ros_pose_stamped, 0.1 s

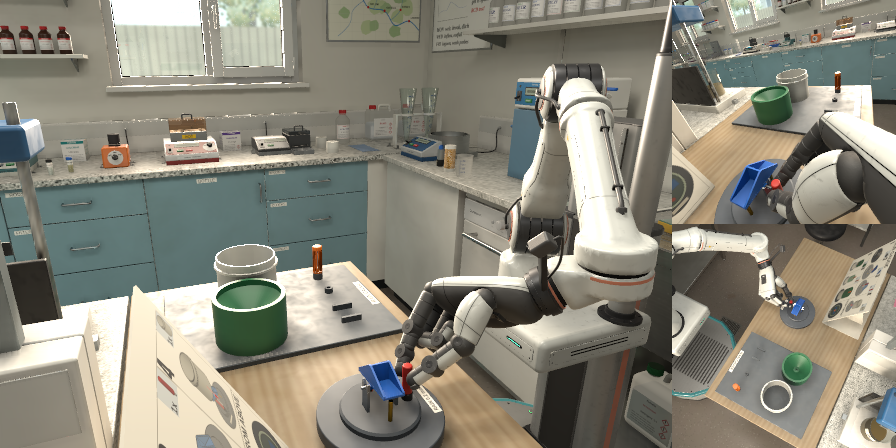R 580 337 74, 70 11 -70, 15 -99 0, 0, tips 23 50 176, 23 78 178, 9 64 89, -14 61 80, -31 59 72. Camera 865 819 469, -33 -89 -32, -94 35 -1
pose: {position: {x: 0.5803, y: 0.3371, z: 0.0740}, orientation: {x: -0.920, y: -0.068, z: -0.385, w: 0.029}}
gripper: {position: 0.0000}
thumb: {thumb_x: 0.0232, thumb_y: 0.0502, thumb_z: 0.1760}
index: {index_x: 0.0232, index_y: 0.0779, index_z: 0.1781}
middle: {middle_x: 0.0090, middle_y: 0.0642, middle_z: 0.0894}
ring: {ring_x: -0.0142, ring_y: 0.0611, ring_z: 0.0797}
little: {little_x: -0.0312, little_y: 0.0592, little_z: 0.0725}

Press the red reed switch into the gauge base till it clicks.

pose: {position: {x: 0.5795, y: 0.3367, z: 0.0605}, orientation: {x: -0.921, y: -0.069, z: -0.382, w: 0.028}}
thumb: {thumb_x: 0.0287, thumb_y: 0.0883, thumb_z: 0.1598}
index: {index_x: 0.0305, index_y: 0.0400, index_z: 0.1582}
middle: {middle_x: 0.0089, middle_y: 0.0641, middle_z: 0.0897}
ring: {ring_x: -0.0144, ring_y: 0.0615, ring_z: 0.0794}
little: {little_x: -0.0304, little_y: 0.0585, little_z: 0.0724}
